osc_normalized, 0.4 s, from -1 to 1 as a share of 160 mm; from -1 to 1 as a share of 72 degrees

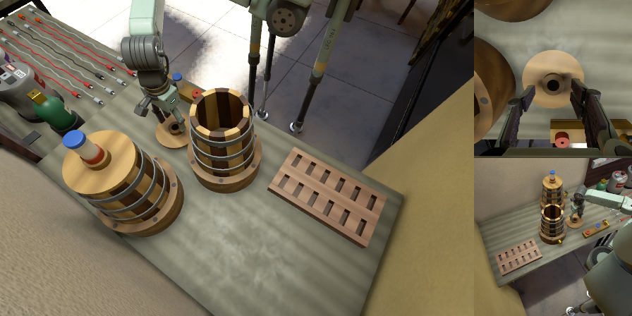R 609 -215 67, 0 0 -100, -18 -98 0, 64. Base. Camera 914 148 652, -41 -19 -89, -41 91 -1

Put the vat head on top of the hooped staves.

[0.001, -0.001, -0.074, -0.001, -0.003, -0.001, -0.06, 0.000, 0.000, 0.000]
